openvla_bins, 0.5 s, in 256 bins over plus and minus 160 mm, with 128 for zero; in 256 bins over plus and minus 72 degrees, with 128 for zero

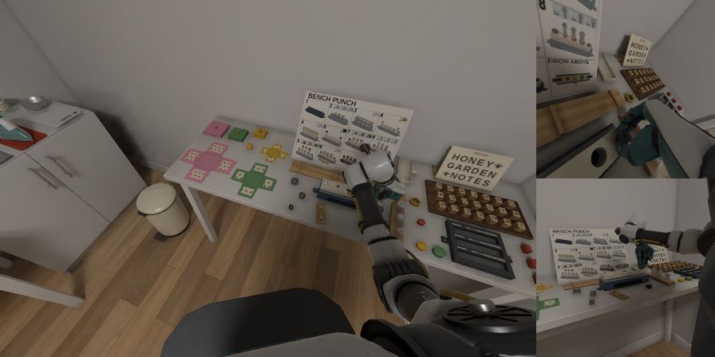R 414 61 773, 0 63 77, 99 -12 10, 19, tips 15 29 124, 24 62 125, 6 63 125, -10 40 59, -21 40 53. Base. Camera 1517, 0 -64 -77

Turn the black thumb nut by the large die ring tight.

128 128 128 128 157 163 16 125 104 137 130 140 132 128 139 132 128 128 128 128 128 128 128 128 128
